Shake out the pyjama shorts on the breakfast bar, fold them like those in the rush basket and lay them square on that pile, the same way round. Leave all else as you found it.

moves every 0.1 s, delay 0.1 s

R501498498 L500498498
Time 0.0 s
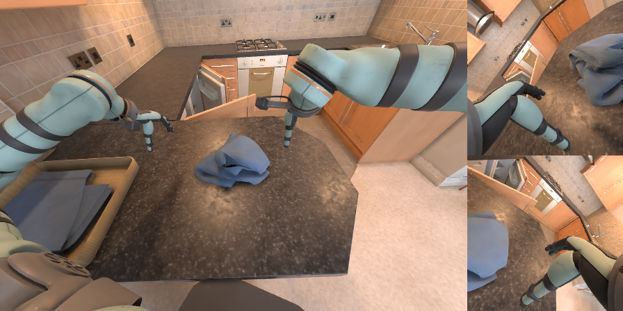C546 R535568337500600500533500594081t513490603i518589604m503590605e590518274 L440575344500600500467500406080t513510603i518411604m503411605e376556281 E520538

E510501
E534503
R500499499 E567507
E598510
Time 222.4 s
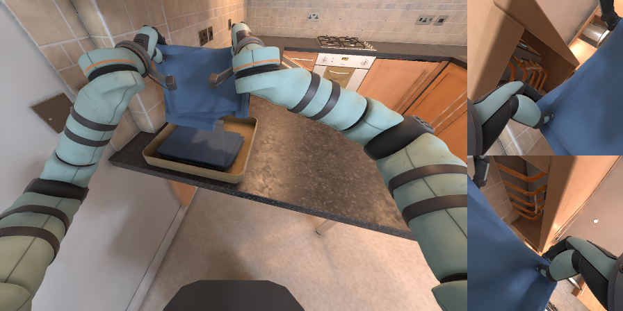C547 R501529374492554584495416554000t514537602i517550606m505549606e574548306 L453530374502555584498584445003t512466603i517451606m506450606e406574293 E500539

R500496518500504500500 L500496524500504499500e500488505
R500497518501504500500 L500496525501504499500
R501497518501504500500 L501497525501504500500
R501496518500504500500e488492501 L501497525501504500500
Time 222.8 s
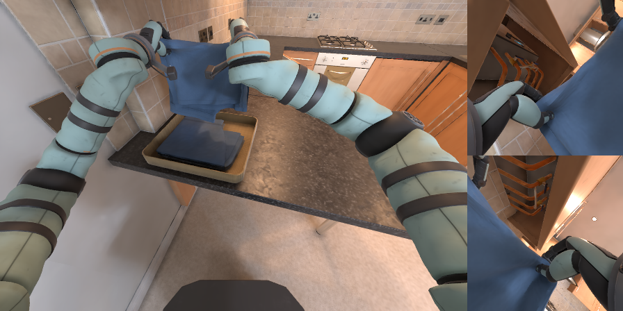C547 R501528381497554584498416554000t514537602i517550606m505549606e570547307 L453529384507555583496584445003t512466603i517451606m506450606e406570295 E500539

R501497518500503500500e487492501 L501497525501503500500
R501497518501503500500e486494501 L501496525500503500500
R501498517501504500500e484495501 L502497524500504500500
R501498517500504500500 L502497523501504500500
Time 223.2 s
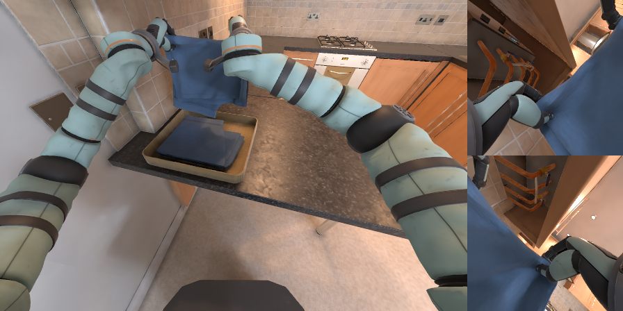C547 R501528391502554584501416554000t514537602i517550606m505549606e563544307 L453529398512555583492584446003t512466603i517451606m506450606e410564298 E500539

R500498516500503501500 L502497522501503500500
R501497515501503501500 L502498521500503500500
R501497513501503500500 L502498519500503500500
R501498512500502500500 L502497518500503500500
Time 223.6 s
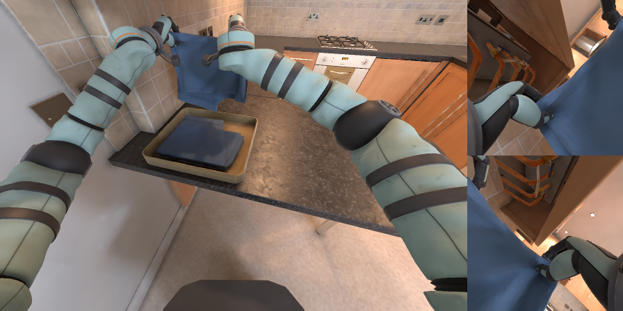C547 R501527398506554584504416554000t514537602i517550606m505549606e558542307 L454529407516555582490584446003t512466603i517451606m506450606e414559301 E500539

R501498512500502500500 L502497516501503500500
R500498511500502500500 L502497514501502500500
R500498509500502500500 L502498513500502500500
R501497508501502500500 L503499512500503500500
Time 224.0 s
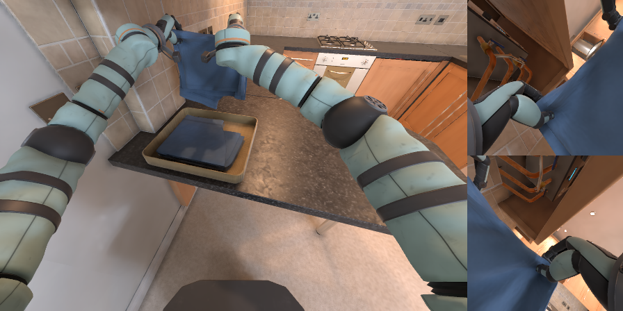C547 R501527406509555583506416554000t514537602i517550606m505549606e549540306 L454529416519555582488584447003t512466603i517451606m506450606e420550304 E500539

R501498508501502500500 L505500511499503501500
R502498507500502500500 L502497509500501500500
R502498503 L499494503
L500496498
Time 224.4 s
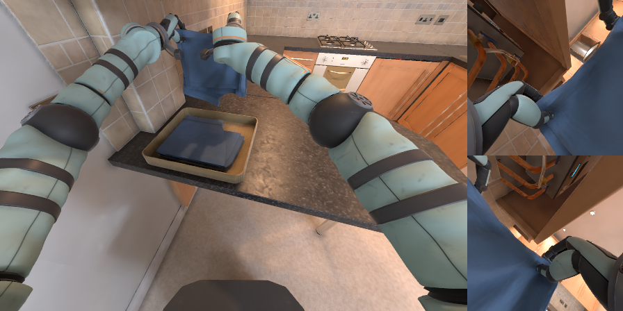C547 R501528410511555583507416554000t514537602i517550606m505549606e543538305 L455529423522555581486584447003t512466603i517451606m506450606e427542305 E500539

hold
hold
hold
R502498497
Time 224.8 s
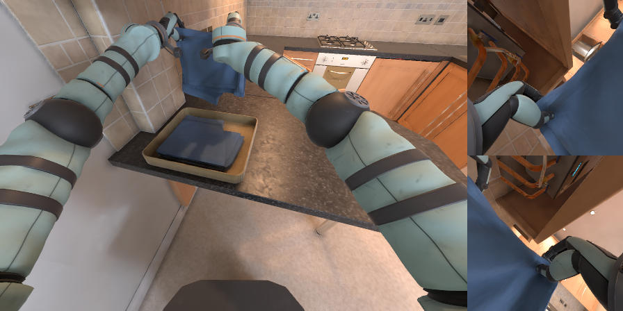C547 R501527410511555583507416554000t514537602i517550606m505549606e543538305 L454529423522555581486584447003t512466603i517451606m506450606e428541305 E500539

R502498496
R503497495
hold
hold
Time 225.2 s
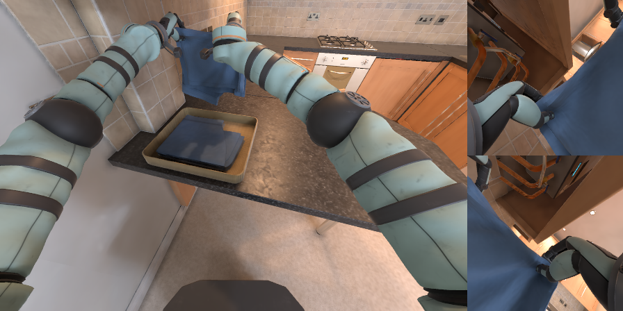C547 R501527410511555583507416554000t514537602i517550606m505549606e544538305 L454529423522555581486584447003t512466603i517451606m506450606e428541305 E500539

hold
hold
hold
hold
